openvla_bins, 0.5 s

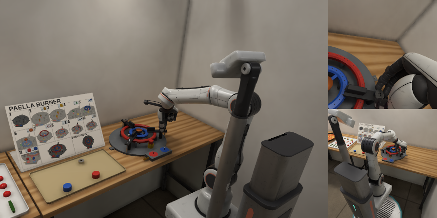R -12 112 1479, -12 90 43, 13 -41 90, 14, tips 18 48 176, 33 86 177, 7 82 177, -14 61 79, -31 60 72. Base. Camera 760, 12 -91 -39

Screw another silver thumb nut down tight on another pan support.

129 128 128 137 53 96 39 118 98 139 131 144 133 128 142 133 128 128 128 128 128 128 128 128 128
